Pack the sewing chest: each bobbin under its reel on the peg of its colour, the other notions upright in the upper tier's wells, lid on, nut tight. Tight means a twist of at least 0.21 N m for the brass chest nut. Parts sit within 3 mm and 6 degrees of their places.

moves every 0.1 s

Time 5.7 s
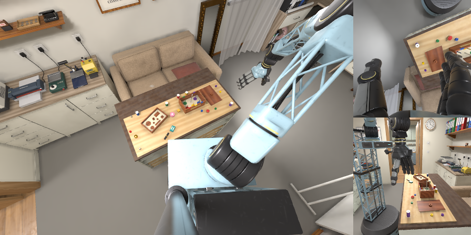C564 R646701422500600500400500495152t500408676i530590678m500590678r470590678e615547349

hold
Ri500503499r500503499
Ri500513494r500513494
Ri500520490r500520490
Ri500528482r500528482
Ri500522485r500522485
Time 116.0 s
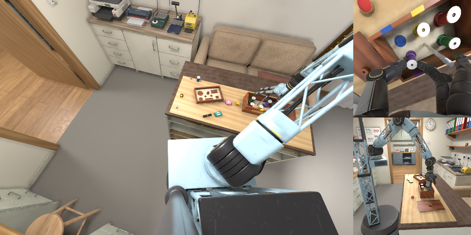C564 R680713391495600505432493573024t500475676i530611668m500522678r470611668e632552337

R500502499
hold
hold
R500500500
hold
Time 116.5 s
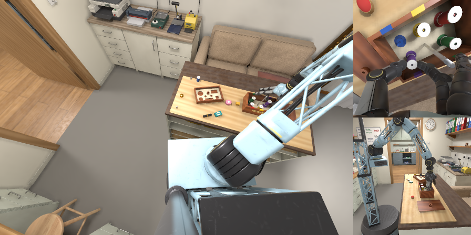C564 R680713391495600505432493573024t500475676i530611668m500522678r470611668e632552337

Rt500502500m500497499r500503498
R500499500t500501500m500500501r500501500
R500498500t500499500m500501500
R500497500e496498502
Rt500498500m500501499r500498501
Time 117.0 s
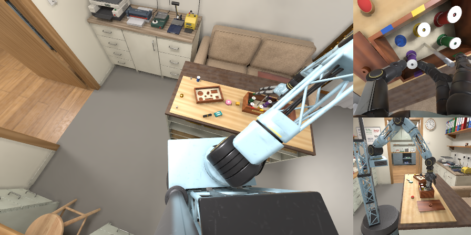C564 R680712391495600505432493573027t500474676i530611668m500524679r470611668e632552337

R499499500t500498500r500497502
Rt500497500m500502500r500497502
Rt500498500i500506496m500503500r500505496
Rt500499500i500510493m500502500r500512491
R500498500i500511492m500502500r500514490
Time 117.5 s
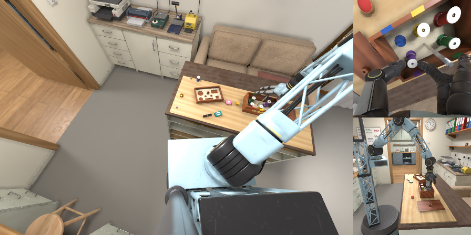C564 R680712390495600505432493573032t500471676i530618663m500526678r470616664e631552337

R500489500t500496500i500507494m500504500r500511492
R498478501t500495500i500505496m500505500
R491461504r500503497
R481450509500501500500i500502498
R468453517
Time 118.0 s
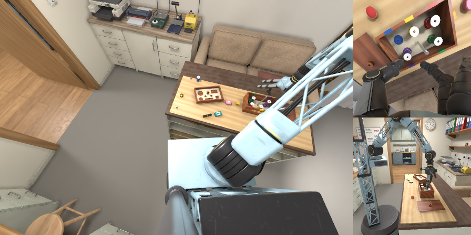C564 R675696393496600506432493573041t500467676i530622659m500531678r470624657e625542334

R455464523500502500500i500503497
R447478528
R444486529499502501500
R443494529499502501500
R443499530500502500500
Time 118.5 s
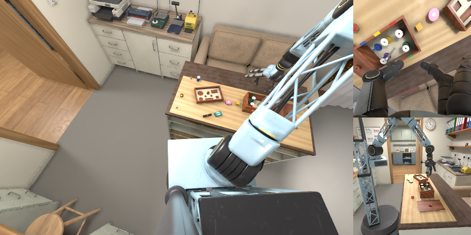C564 R649687407496600505435493576042t500466676i530622659m500531678r470625657e608532339

R442503530500502500500
R442505530500502500500
R443507530500502501500
R443509529500502501500e469504523
R443510529500502500500
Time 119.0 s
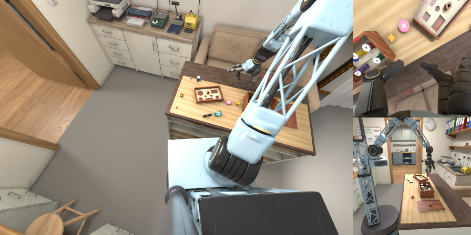C564 R620690422495600505438493578042t500466676i530622659m500531678r470625657e592532349

R443512529500502500500
R444514529500502500500
R445515529501502500500
R444515529501502500500
R443516529500502500500
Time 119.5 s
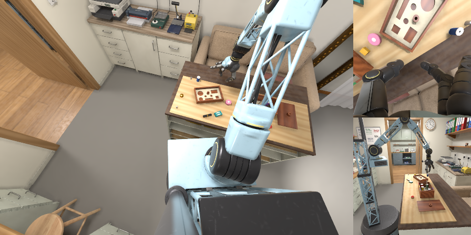C564 R592698437496600505441493580042t500466676i530622659m500531678r470625657e577538361

R445517529500502500500
R446519529501502500500
R445519528501502500500
R445520528
R447521528501502500500
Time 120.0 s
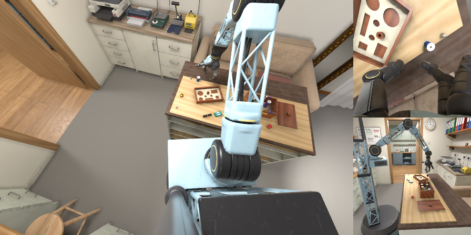C564 R564707452497600505444494582042t500466676i530622659m500531678r470625657e559548373

R451521525
R464517518
R478512511500501501500
R492506505
hold
